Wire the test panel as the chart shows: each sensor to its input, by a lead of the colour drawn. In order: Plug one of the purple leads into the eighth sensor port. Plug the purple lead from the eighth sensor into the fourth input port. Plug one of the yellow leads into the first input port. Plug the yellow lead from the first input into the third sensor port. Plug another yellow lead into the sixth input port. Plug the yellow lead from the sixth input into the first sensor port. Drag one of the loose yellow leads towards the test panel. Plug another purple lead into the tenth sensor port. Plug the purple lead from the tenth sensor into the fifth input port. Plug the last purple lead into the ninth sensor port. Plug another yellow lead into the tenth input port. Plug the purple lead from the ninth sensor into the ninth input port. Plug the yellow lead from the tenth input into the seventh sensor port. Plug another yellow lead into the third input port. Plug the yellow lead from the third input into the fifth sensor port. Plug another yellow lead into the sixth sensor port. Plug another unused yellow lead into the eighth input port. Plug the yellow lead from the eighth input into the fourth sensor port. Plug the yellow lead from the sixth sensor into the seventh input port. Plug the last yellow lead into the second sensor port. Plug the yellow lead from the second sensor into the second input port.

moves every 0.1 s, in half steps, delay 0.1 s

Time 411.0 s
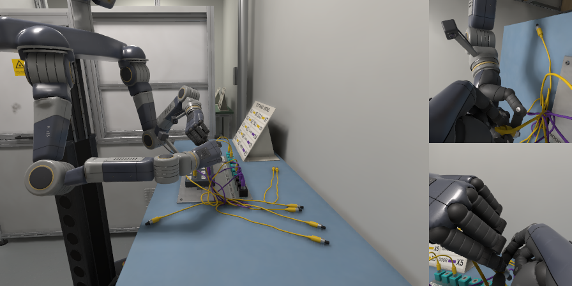C514 R493559453512546588585449515001t518535606i518557608m506545562r490543556l478541551e389556397 L490553451559577478534501594001t515465624i516443625m507456571r490460563l479461556e425561521

Lm500500497r500500497l500500498
hold
Rt501510496i502489493 Lm500500497r500499497l500499498
Rt500504499i501495498
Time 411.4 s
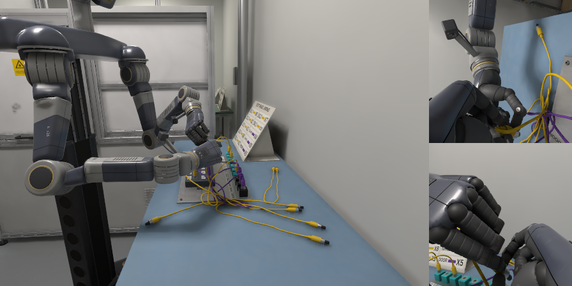C514 R493559453512545588585449515001t518535606i519557608m506545562r490543556l478541551e389556397 L490553451559577478534501594001t515465624i516443625m507456568r491460559l479460554e425561521

Rt500499500i500501500 Lm500500497l500499498
Rt500498500i500502500 Lm500500497r499499499
Rt501497499i500503499
Rt501496499i500504499
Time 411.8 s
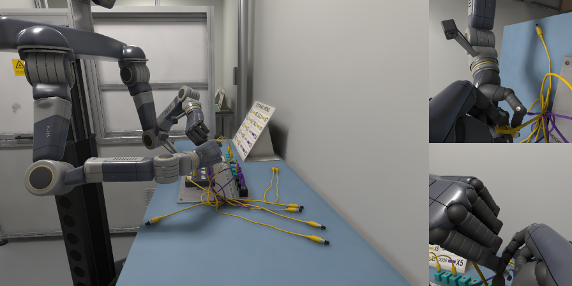C514 R493559453512546588585449515004t518533606i518559608m506545562r490543556l478541551e389556397 L490553451559577478534501594001t515465624i516443625m507456564r490459557l478459552e425561521

Rt500494501i499506500m500499505r500499502l501498502 Lm500499499r500499499l500499499
Rt499498501m500499506r500498506l500498505
R499500501m500500506r500499504l500498505
R501500493m500500506
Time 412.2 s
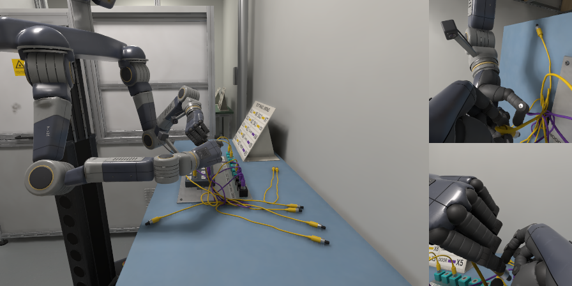C514 R493559453512546588585449515012t518527607i518565608m506544566r490541559l479540553e389556397 L490553451559577478534501594001t515465624i516443625m507455563r490458556l478458551e425561521

R503500481m500499506r500499506l501500504
R506496466t500501500i500499500r500499505
R506490451m500500502r500499503
R492470442492506501500r500500501l500500501 L498498511500496503500
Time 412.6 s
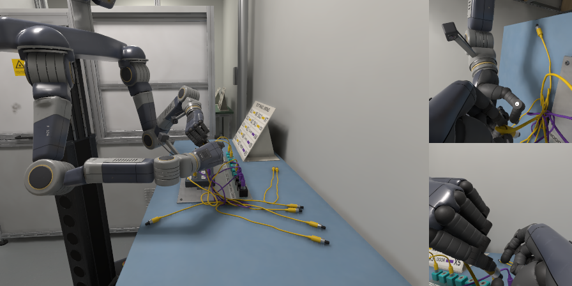C514 R494559448512545588585449515011t518529607i517566608m506543574r490540565l479539559e390555396 L490553451559577478534501594001t515465624i516443625m507455563r490458556l478458551e425561521

R474452439480514501500e463488467 L497498524502492507500
R454450440468522503500e440486465 L498498538504478514500
R444462445457530507500e429486472 L499498550506464521500
R442474454451534510500e432482474 L499502561506454529500
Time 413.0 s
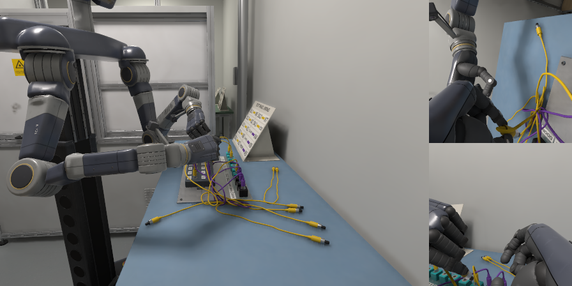C514 R490551435520558579587453513010t518529607i517565608m506543574r490540566l479539560e382553390 L490553456556581484526502597001t515465624i516443625m507455563r490458556l478458551e425561522

R442484460450536514500 L503506569505448534500
R442494462450536517500 L506512572501444535500
R444500464449536522500 L506520572495442536500
R447508466451538526500 L503528572494446534500
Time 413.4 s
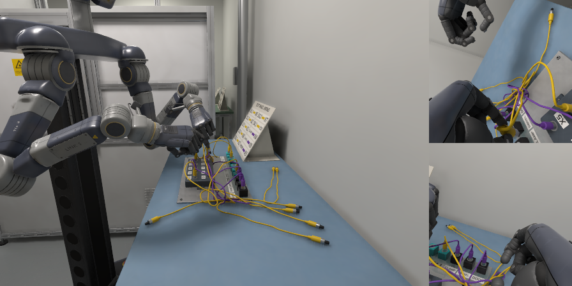C514 R479548424530581550593463505010t518529607i517565608m506543574r490540566l479539560e369550386 L489554469540592502493501600001t515465624i516443625m507455563r490458556l478458551e425561522

R448514468455538527500 L503534569492452530500
R448524468456536528500 L501542562493460523500
R448534465458536532500 L502550552493470517500
R448550465461534535500 L499552537495482509500
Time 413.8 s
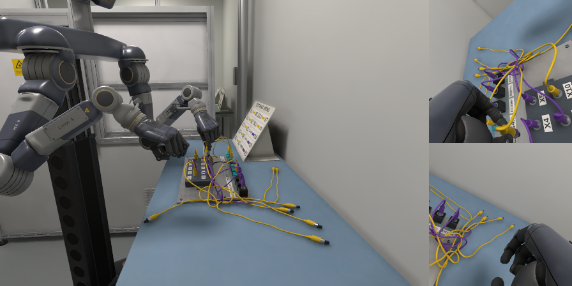C514 R466552414520598506597481485010t518529607i517565608m506543574r490540566l479539560e371548384 L490563486512599507452499588001t515465624i516443625m507455563r490458556l478458551e420562525

R448564468465532533500 L499550523497492503500
R454580470473524527500e497496497 L498538511
R462590477481516521500e476492494 L498524506
R474584485491508513500e468490493 L499512501
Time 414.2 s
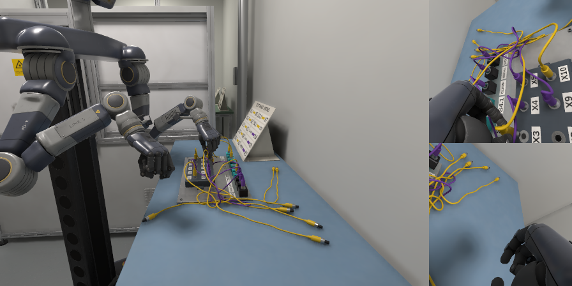C514 R454565405496598480593496465010t518529607i517565608m506543574r490540566l479539560e373548382 L489574491506600505445499583001t515465624i516443625m507455563r490458556l478458551e412564528

R484570494
R491552498
R494534500
R499516501
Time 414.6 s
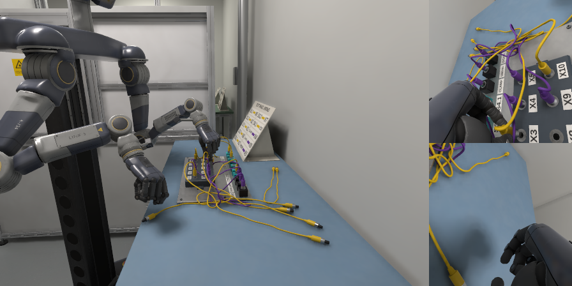C514 R450581402490597476592500461010t518529607i517565608m506543574r490540566l479539560e367545381 L490575491507600506445499583001t515465624i516443625m507455563r490458556l478458551e411564528

hold
hold
hold
L497502503497500497500
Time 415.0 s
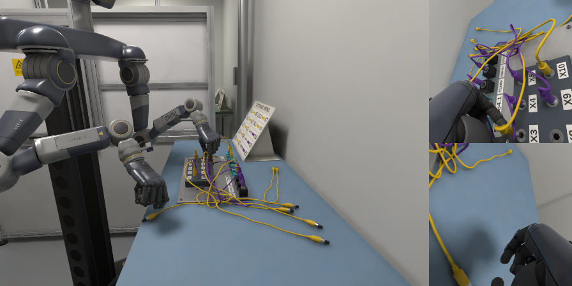C514 R450583402490597476592500461010t518529607i517565608m506543574r490540566l479539560e367545381 L490575491507600506445499583001t515465624i516443625m507455563r490458556l478458551e411564528

L496504504496500496500
L496506504
L497504503
L499508501
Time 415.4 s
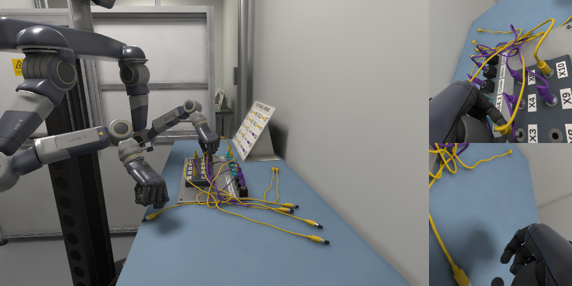C514 R450583402490597476592500461010t518529607i517565608m506543574r490540566l479539560e366545381 L489576492509600504445502583001t515465624i516443625m507455563r490458556l478458551e409564529

L499510501
hold
hold
R499500501 L499502501
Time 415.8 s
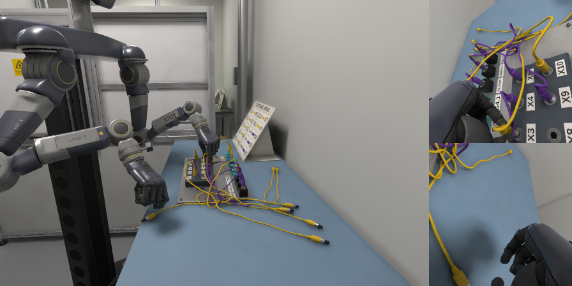C514 R450583402490597476592500461010t518529607i517565608m506543574r490540566l479539560e367545381 L489578492509600504445502583001t515465624i516443625m507455563r490458556l478458551e408564529

hold
hold
L499506501
L499510501
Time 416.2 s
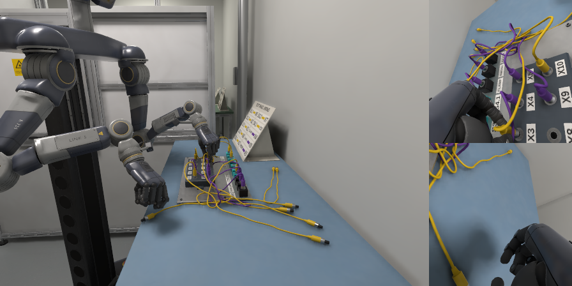C514 R450583402490597476592500461010t518529607i517565608m506543574r490540566l479539560e367545381 L489578492509600504445502583001t515465624i516443625m507455563r490458556l478458551e408564529

L497514503
L497516503
L497518503
L497520503
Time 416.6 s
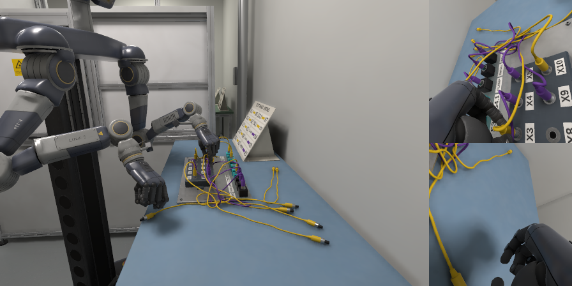C514 R450583402490597476592500461010t518529607i517565608m506543574r490540566l479539560e367545381 L489579492509600503445502583001t515465623i516443625m507455563r490458556l478458551e408564529

L497522503
L497524503
hold
hold
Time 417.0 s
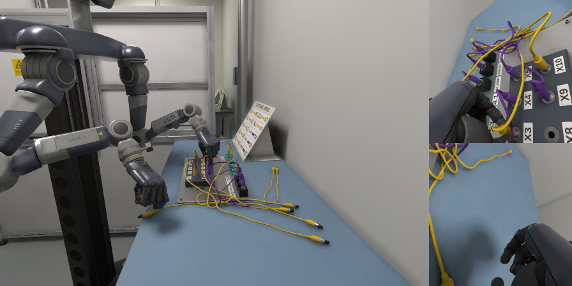C514 R450583402490597476592500461010t518529607i517565608m506543574r490540566l479539560e367545381 L490580491509600503445503583001t515465623i516443625m507455563r490458556l478458551e407564529

hold
hold
R499484501 L496510504
R498468506500502500500 L496504504t503477491r500499500
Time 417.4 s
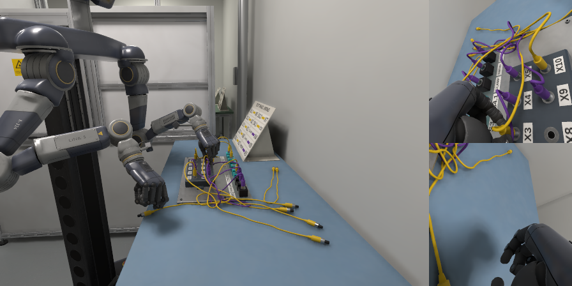C514 R450583402490597476592500461010t518529607i517565608m506543574r490540566l479539560e367545381 L489580491509599503445503583001t515465623i516443625m507455563r490458556l478458551e407564529

R488452516499510499500 Lt502483494i503517493m499500502r500500502l500501501
R475446528499518499500 L497504503t501496499i501503499m499501504r500502506l501502505
R466474539499526501500 L497500503t500504501i499494501m500501509r500502508l501503506
R463512542499530501500 L497494503t500505501i499493501m500501505r500501507l501502506
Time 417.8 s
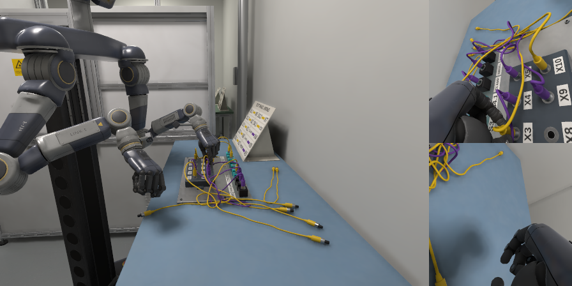C514 R448574405489597477589499455010t518529607i517565608m506543574r490540566l479539560e370548384 L489580491509600504445502583002t515466623i516442625m506455565r490458558l478459552e407564529

R472536531500520500500 L499482501t501506501i499493500
R483544517500510500500 L499470501i500497500m500500502r500500502
R492538506 L497464500t500502500l500500502
R496524502 L497464500t500499500i500501500m500500502l500500501
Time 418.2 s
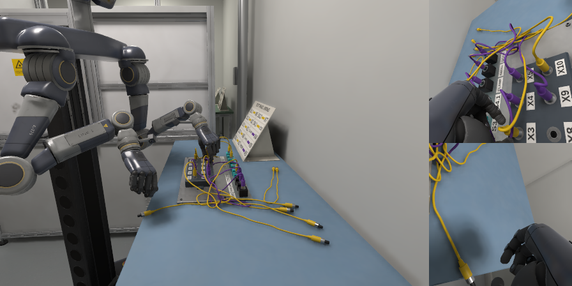C514 R442580412486597479581499442010t518529607i517565608m506543574r490540566l479539560e371551387 L489577492509600504445502583011t515471625i515435625m506456570r490459565l479461558e409564529

R497510500 L500470500m500500502
L499482501t500499500m500500502
L499490501
hold
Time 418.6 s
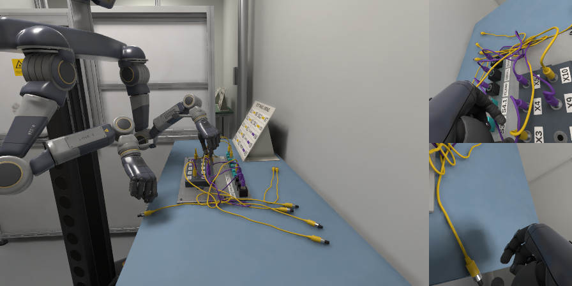C514 R441583412485597479581500441010t518529607i517565608m506543574r490540566l479539560e371550387 L489571492508600504445502583010t515471625i515436626m507457573r490459566l479461559e412563528

R499500501
hold
R499502501t500498500i500502500
R500510503
R502522504i500501500
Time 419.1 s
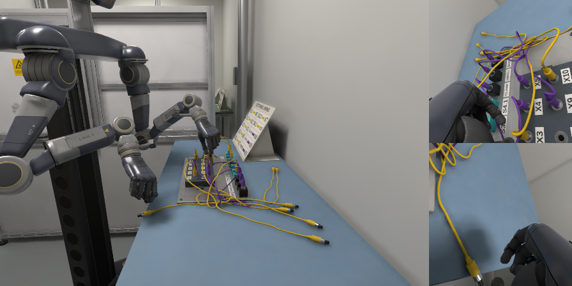C514 R442583412485597479581500442010t518529607i517565608m506543574r490540566l479539560e371550387 L489570492508600504445502583010t515471624i515436626m507457574r490459566l479461559e413563527

R500534503
R499542501
R499540501
R499534501
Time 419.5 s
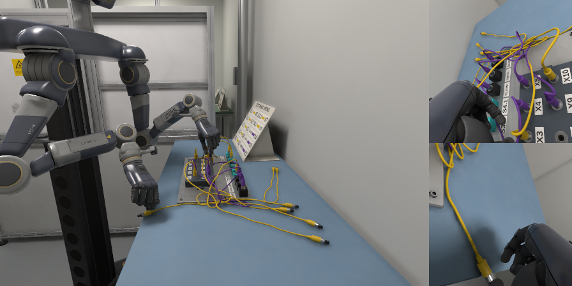C514 R442591413485597479581500442013t518527607i517567608m506544574r490540566l479539560e370550386 L489570492508600504445502583010t515471624i515436626m507457574r490459566l479461559e413563527

R497524500500500500500
R497516500
hold
R499504501
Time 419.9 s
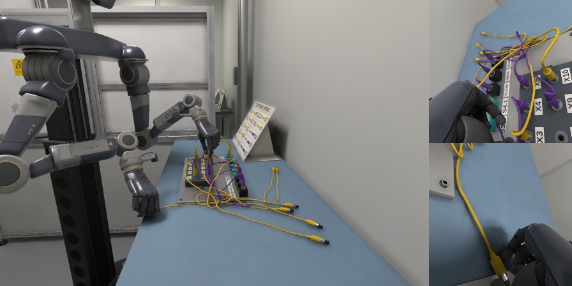C514 R442597413485597479581500442013t518527607i517566608m506544574r490540566l479539560e370549385 L489570492508600504445502583010t515471624i515436626m507457574r490459566l479461559e413563527

R499506501
R499508501
hold
Rt500504500i500498502
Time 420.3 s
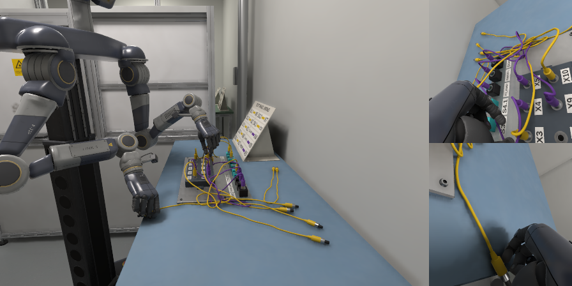C514 R442597412485597479581499441012t518527607i518566606m506544574r490540566l479539560e370549385 L489570492508600504445502583010t515471624i515436626m507457574r490459566l479461559e413563527

Rt500505500i500497502
Ri500497502
Rt500503500i500497502
Rt500497499i500496501
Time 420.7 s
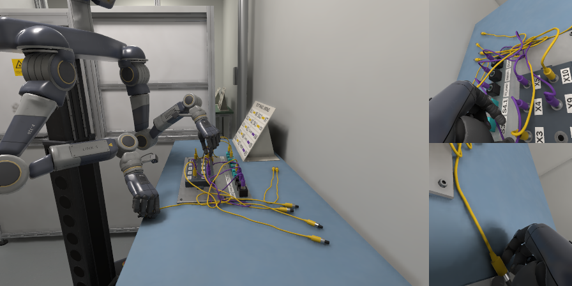C514 R442597412486597479581499441008t517531607i518564606m506544574r490540566l479539560e370549385 L489570492508600504445502583010t515471624i515436626m507457574r490459566l479461559e413563527

hold
Ri500496501
Rt500499500
Ri500497502
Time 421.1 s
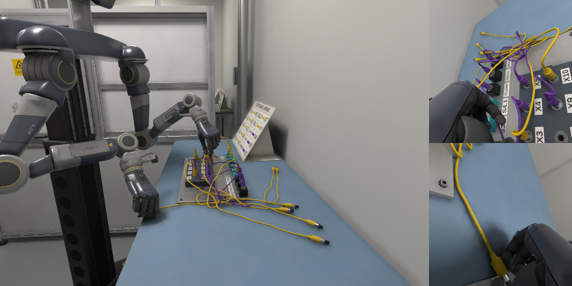C514 R442597412486597479581499441008t517529606i518561606m506544574r490540566l479539560e370549385 L489570492508600504445502583010t515471624i515436626m507457574r490459566l479461559e413563527

Ri500497501
Ri500497501
Ri500496501
hold
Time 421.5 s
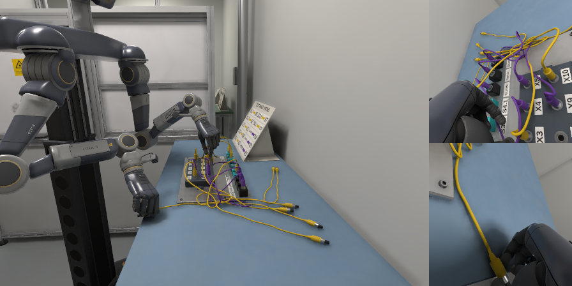C514 R442597412486597479581499441008t517528606i518558607m506544574r490540566l479539560e370549385 L489570492508600504445502583010t515471624i515436626m507457574r490459566l479461559e413563527

Rt500501500i500501501
Rt500504499i500499500m500500499r500500499l500500499
Rt501507497i501496498m500500497r500500497l501500497
Rt501507497i501494498
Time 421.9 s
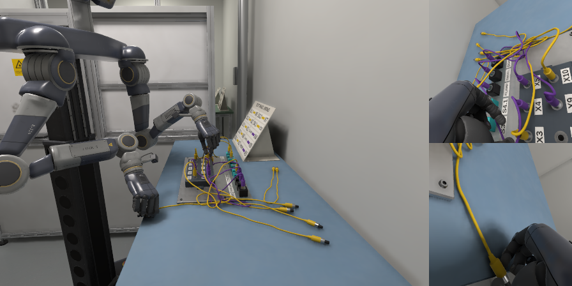C514 R442597412486597479581499441006t517529606i519558606m506544574r490540566l479539559e370549385 L489570492508600504445502583010t515471624i515436626m507457574r490459566l479461559e413563527

Rt501506498i501493498m500500497r500500497l501501497
Rm500500497r500500497l501500497
Rm500500497r500500497l500500498
Rm500500497r500500497l500500498
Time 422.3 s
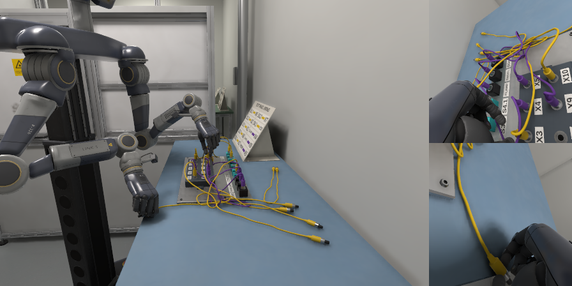C514 R442597413486597479581499442003t517533606i519557606m507544570r490540562l479540555e370549385 L489570492508600504445502583010t515471624i515436626m507457574r490459566l479461559e413563527

R499500501
R499492501m500500497r500501497l500501498
R497478500
R497468500t500502498i501495498m500500497l500501498
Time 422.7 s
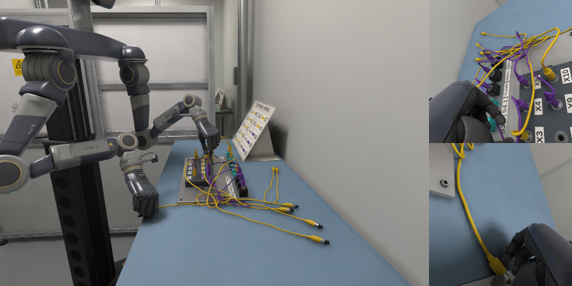C514 R442596413485597479581500442003t518533607i519557607m507544567r491540559l479540553e370549385 L489570492508600504445502583010t515471624i515436626m507457574r490459566l479461559e413563527

R499464501t500500499i501497499m500501498r499501499l500501499
R497466503r499502500
R497478503m500500501l500500501
hold
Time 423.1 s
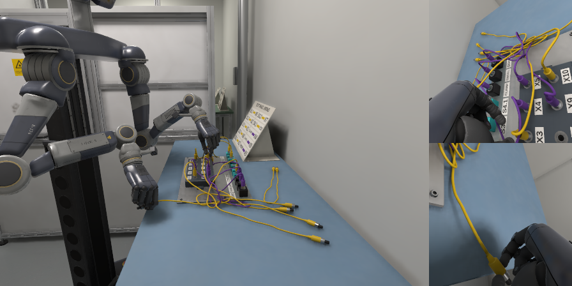C514 R442589413485597479581500442004t518532606i519558608m507545564r490542557l478541551e371550385 L489570492508600504445502583010t515471624i515436626m507457574r490459566l479461559e413563527

hold
hold
R500484503t500503498i500495497 L499492499t500502500i500498500
R505468507501496499500i500494497m500501499r500500499l501501499e502510513 L497482495
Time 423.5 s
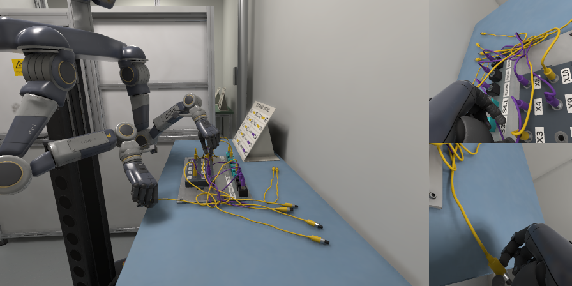C514 R442588413485597479581500442004t518532606i519558608m507544565r490543557l478541552e371550386 L489570492508600504445501583010t515471624i515436626m507457574r490459566l479461559e413563527

R514454515505486488500t500505498i501492497l500501499 L496472486501506496500
R523444523508474475500m500501498 L494464476505514491500
R530446527513462464500r500501499 L492458466508522488500
R533454529520454459500t500505497i501492496 L492456458509528484500
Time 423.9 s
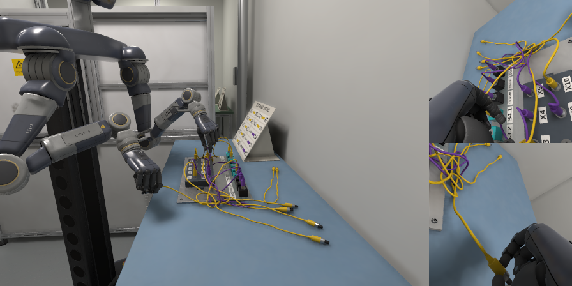C514 R447577417500598483588491454003t518533607i518557608m507545563r490543557l478542551e371549384 L489563488513599505451502587012t515472625i515434626m507456574r490459566l479461559e417563526

R533462529526450459500t501507496i502491495e451396417 L492456455509532481500
R534468530531448458500t501508495i502489494e465372413 L490458457507534480500
R536472532534448461500t501510495i503488493e481374427 L490460457506534478500
R539476532537448464500t501511494i503487492e485410457 L493464457506534478500
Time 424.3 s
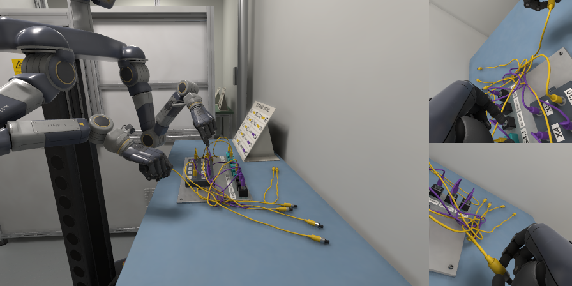C514 R456569424533594508594469485003t518533606i518557608m507545563r490543556l478542551e363527366 L488554478529595507474501597012t515473625i515434626m507456574r490459566l479461559e424561523

R540480530541448469500t501512493i503486491 L493466459504536477500
R541484529541448475500 L492468461501536477500
R546482530542450476500 L492470461501534477500
R553484534545450479500 L493474459499534477500e510494485
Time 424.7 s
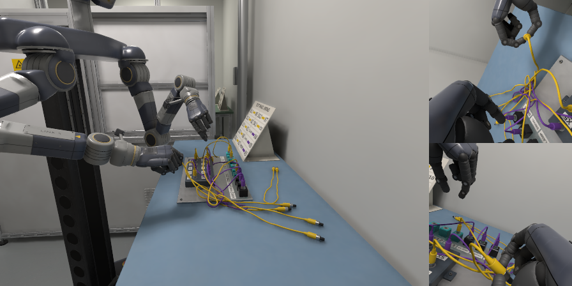C514 R466564432540577549586450508002t517534606i519556608m507545563r490543556l478542551e360518362 L487546468546589499501500600012t515473625i515434626m507456574r490459566l479461559e429560520

R559486536549450484500e576580532 L495478461497532479500e505496488
R563486540547452489500 L498482463496528480500
R564488546542458492500t501510495i502487492 L499488467496524483500
R564490549534466495500t502510495 L498494472496522486500
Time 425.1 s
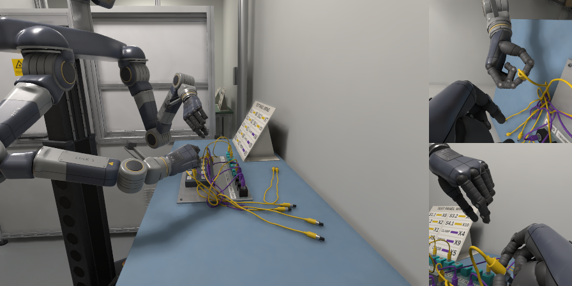C514 R479560441522550584575436518002t517534606i519556608m507545563r490543556l478542551e376534369 L487542458558580486524500597012t515473625i515434626m507456574r490459566l479461559e431559518

R558490549521480497500t502511494i502486491 L498504475497516492500
R550492547511492499500 L499512480498508496500
R535494533 L499514489
R521496521500500500500 L500510497
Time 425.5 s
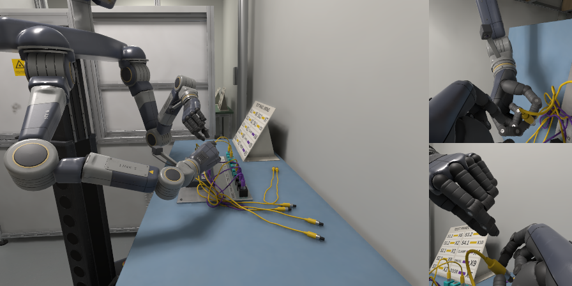C514 R491558451510537592571433519002t516534606i519556608m507545563r490543556l478542551e397539375 L487543452561577479533499594012t515473625i515434626m507456574r490459566l479461559e431559518

R509498511t503510495i502487492 L500506500
Rt502505497i501491495r500500499l500500499
R499500501t502503498i501493496
hold
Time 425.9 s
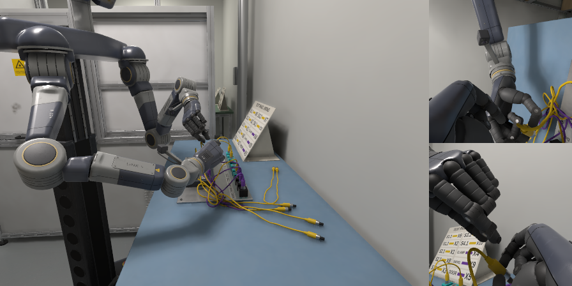C514 R493558453510537592571433519003t517533606i519557608m507545563r490543556l478542551e401539377 L488544452561577479533499594012t515473625i515434626m507456574r490459566l479461559e430559518

Rl501500500
hold
hold
hold
L495502503490490496500
